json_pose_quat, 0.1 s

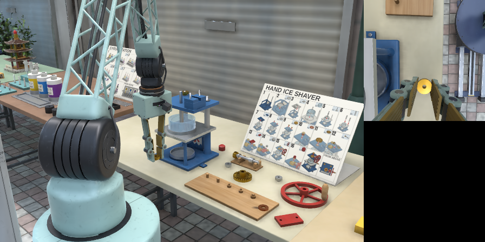R 312 -473 71, 0 -1 -100, 14 99 -1, 28. Base. Camera -679 415 686, 65 -68 -35, -73 -68 -3
{"arm": {"position": [0.312, -0.473, 0.071], "rotation": [0.002, 0.070, 0.998, -0.004], "gripper": 0.028}, "base": [0.000, 0.000, 0.000]}

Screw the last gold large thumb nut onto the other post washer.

{"arm": {"position": [0.313, -0.473, 0.129], "rotation": [0.000, -0.009, 1.000, 0.000], "gripper": 0.000}}
